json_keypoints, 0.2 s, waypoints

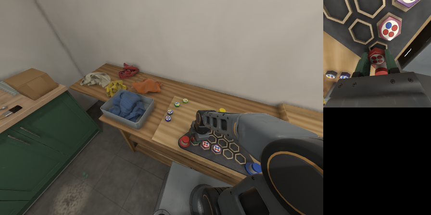R 325 111 69, 0 0 -100, -88 -48 0, 38. Base. Camera 12 194 635, 60 23 -76, 36 -93 0
{"arm": {"points": [325.5, 110.6, 188.9, 350.4, 124.4, 68.8, 299.5, 96.6, 69.0]}, "base": [0.0, 0.0, 0.000]}

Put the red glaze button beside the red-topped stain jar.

{"arm": {"points": [323.3, 106.9, 180.9, 345.4, 118.5, 60.8, 300.0, 94.9, 61.1]}}
